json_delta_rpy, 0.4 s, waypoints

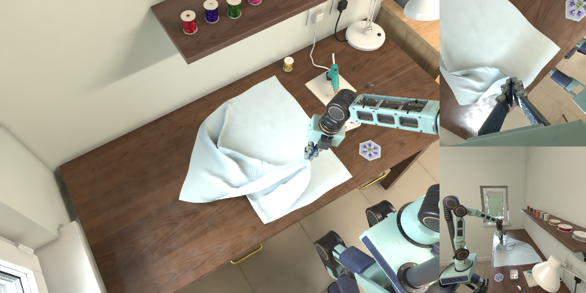R 380 189 179, 7 13 -99, -64 -76 -15, 2. Camera 7 666 1285, 44 -19 -88, -49 -87 -5

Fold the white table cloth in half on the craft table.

{"arm": {"position": {"x": -2.3, "y": -58.8, "z": -65.3}, "rotation": {"roll": -6.7, "pitch": 3.5, "yaw": -6.3}, "grip": 0.04}}
